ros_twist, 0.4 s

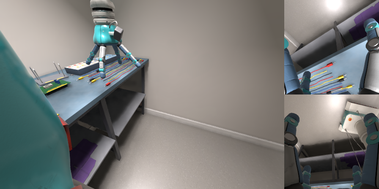R 472 -305 198, -4 18 -98, -83 54 13, 126, tips 0 -73 123, 72 0 123, 0 72 123, -72 0 123. L 302 386 153, 0 0 -100, -81 -59 0, 126, tips 0 73 123, 96 0 108, 0 -73 123, -96 0 108. Base. Head 46 34. Camera 138 63 267, 58 59 -57, 72 -70 0

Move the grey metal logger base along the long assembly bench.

right_twist: {linear: {x: -0.001, y: 0.001, z: 0.001}, angular: {x: 0.00, y: 0.00, z: 0.00}}
right_gripper: {position: 0.126}
right_thumb: {thumb_x: 0.000, thumb_y: 0.000, thumb_z: 0.000}
right_index: {index_x: 0.000, index_y: 0.000, index_z: 0.000}
right_middle: {middle_x: 0.000, middle_y: 0.000, middle_z: 0.000}
right_ring: {ring_x: 0.000, ring_y: 0.000, ring_z: 0.000}
left_twist: {linear: {x: -0.003, y: 0.001, z: 0.001}, angular: {x: 0.00, y: 0.00, z: 0.00}}
left_gripper: {position: 0.126}
left_thumb: {thumb_x: 0.000, thumb_y: 0.000, thumb_z: 0.000}
left_index: {index_x: 0.000, index_y: 0.000, index_z: 0.000}
left_middle: {middle_x: 0.000, middle_y: 0.000, middle_z: 0.000}
left_ring: {ring_x: 0.000, ring_y: 0.000, ring_z: 0.000}
cmd_vel: {linear: {x: 0.075, y: -0.002}, angular: {z: 0.061}}
head: {pan: 0.00, tilt: 0.00}
